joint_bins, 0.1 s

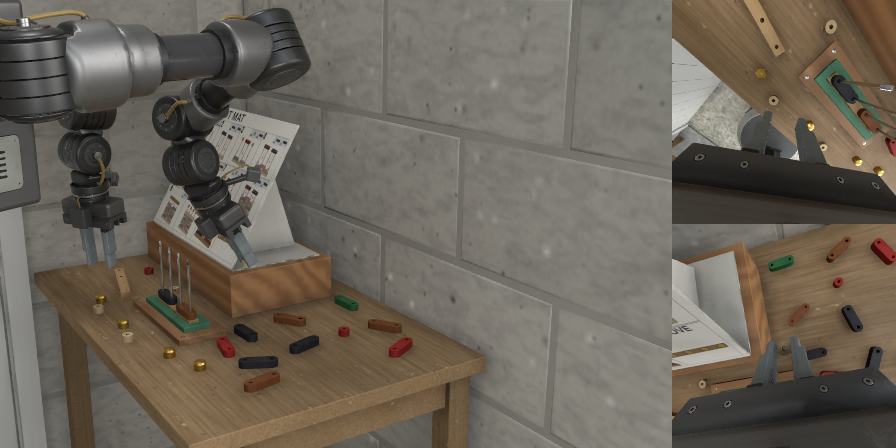R joints 94 15 -121 108 -73 -31 29, 545 -191 132, 43 -19 -88, -41 -91 -1, 19. L joints 91 7 -116 110 -67 -12 19, 440 73 111, 10 1 -100, 13 -99 0, 34. Torso joints 775. Camera -583 -1118 589, 81 53 -26, 54 -84 -1

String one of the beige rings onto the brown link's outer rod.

138 114 121 141 130 135 151 22 126 130 128 126 129 130 129 78 128
